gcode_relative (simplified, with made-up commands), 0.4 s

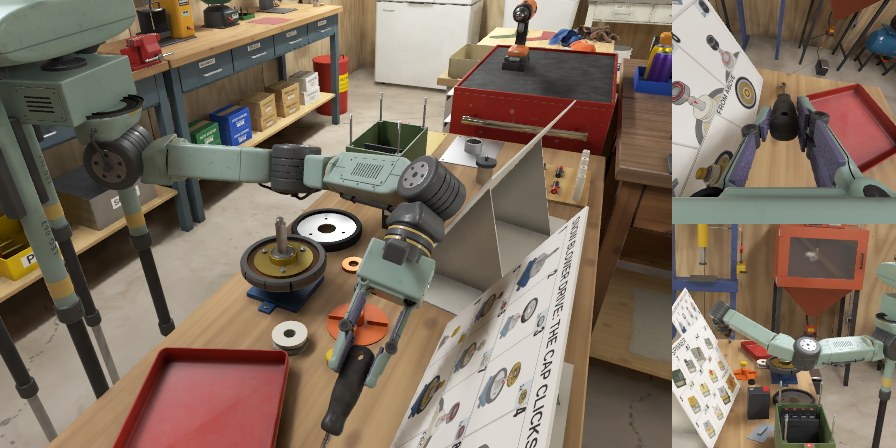R 785 -398 126, -26 -78 -57, -97 21 16, 31. Base. Camera 856 -794 570, -20 83 -53, 98 22 -2

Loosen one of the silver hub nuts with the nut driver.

G91 G1 X-5.6 Y10.2 Z37.3 A1.0 B-4.6 C-2.9 S22.0
